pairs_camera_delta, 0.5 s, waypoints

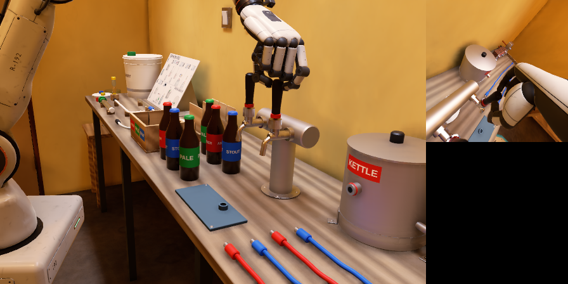R 149 -122 897, -3 95 30, 65 25 -72, 17, tips 25 39 154, 24 94 156, 9 62 95, -14 59 83, -31 58 75. Base. Camera 467, 1 -95 -31

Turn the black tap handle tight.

position x=+3 y=-1 z=-1 rotation rx=+1.7 ry=-45.6 rz=-15.6 grip=-1 thumb thumb_x=+0 thumb_y=+1 thumb_z=+0 index index_x=+0 index_y=+0 index_z=+0 middle middle_x=-1 middle_y=+0 middle_z=+9 ring ring_x=+0 ring_y=-1 ring_z=+7 little little_x=+1 little_y=-2 little_z=+9 | base forward=+0 left=+0 turn_left=+0.0
